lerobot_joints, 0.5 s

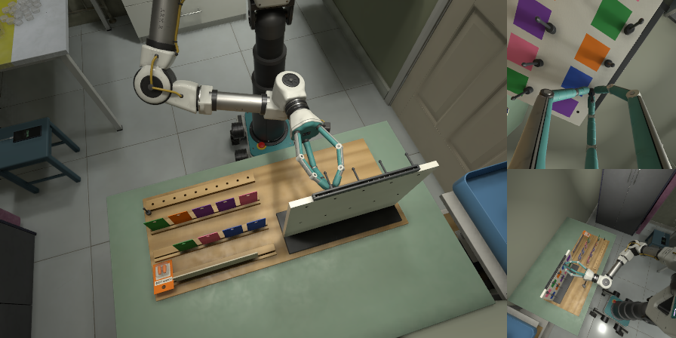R joints 39 28 -89 106 -53 -73 99, 602 37 254, 99 14 0, 0 0 100, 10, tips 0 -11 199, 10 6 199, -10 5 199. Torso joints 455. Base. Camera 851 -149 889, -44 3 -90, 13 99 -4
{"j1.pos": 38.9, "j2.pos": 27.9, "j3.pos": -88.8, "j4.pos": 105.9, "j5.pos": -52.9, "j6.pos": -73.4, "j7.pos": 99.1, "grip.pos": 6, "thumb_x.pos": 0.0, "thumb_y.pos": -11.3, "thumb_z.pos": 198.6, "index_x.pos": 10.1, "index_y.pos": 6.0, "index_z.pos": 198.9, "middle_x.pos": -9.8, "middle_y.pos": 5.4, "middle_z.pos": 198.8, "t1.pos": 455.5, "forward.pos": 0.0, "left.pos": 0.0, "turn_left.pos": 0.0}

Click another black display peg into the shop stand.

{"j1.pos": 39.5, "j2.pos": 28.3, "j3.pos": -88.7, "j4.pos": 104.0, "j5.pos": -54.0, "j6.pos": -71.0, "j7.pos": 101.0, "grip.pos": 0, "thumb_x.pos": 0.0, "thumb_y.pos": -2.1, "thumb_z.pos": 195.7, "index_x.pos": -3.6, "index_y.pos": -1.0, "index_z.pos": 193.1, "middle_x.pos": 3.4, "middle_y.pos": -1.7, "middle_z.pos": 193.7, "t1.pos": 455.5, "forward.pos": 0.0, "left.pos": 0.0, "turn_left.pos": 0.0}
